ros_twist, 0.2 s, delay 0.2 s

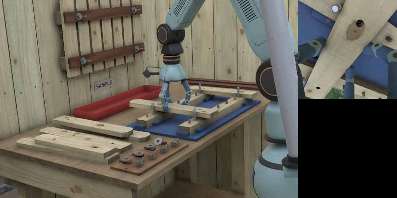R 369 -137 68, 1 1 -100, -15 -99 -1, 60, tips 0 -46 147, 26 21 145, -26 21 145. Base. Camera -271 1234 467, 46 -86 -24, -89 -46 -6

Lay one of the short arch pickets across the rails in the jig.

twist: {linear: {x: 0.002, y: -0.001, z: -0.026}, angular: {x: 0.00, y: 0.00, z: 0.00}}
gripper: {position: 0.045}
thumb: {thumb_x: 0.000, thumb_y: 0.000, thumb_z: 0.000}
index: {index_x: 0.000, index_y: 0.000, index_z: 0.000}
middle: {middle_x: 0.000, middle_y: 0.000, middle_z: 0.000}
cmd_vel: {linear: {x: 0.000, y: 0.000}, angular: {z: 0.00}}
